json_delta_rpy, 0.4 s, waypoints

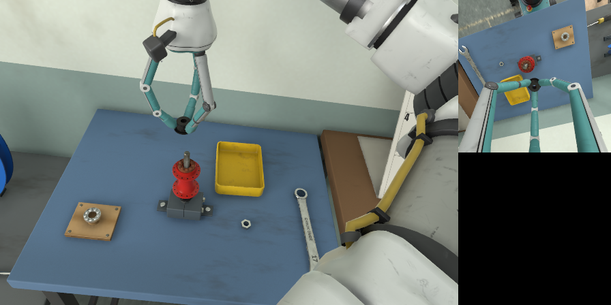R 505 -142 187, -1 0 -100, 75 67 -1, 18, tips 0 -16 199, 13 8 199, -13 8 199. Camera 86 -187 554, 70 -6 -71, 2 -99 11

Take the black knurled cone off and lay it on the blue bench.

{"arm": {"position": {"x": 66.3, "y": 14.4, "z": -109.2}, "rotation": {"roll": 0.2, "pitch": -0.6, "yaw": -20.9}, "grip": 0.02, "thumb": {"thumb_x": 0.0, "thumb_y": 13.3, "thumb_z": -4.1}, "index": {"index_x": -18.1, "index_y": -12.4, "index_z": -7.3}, "middle": {"middle_x": 18.0, "middle_y": -10.6, "middle_z": -7.8}}}
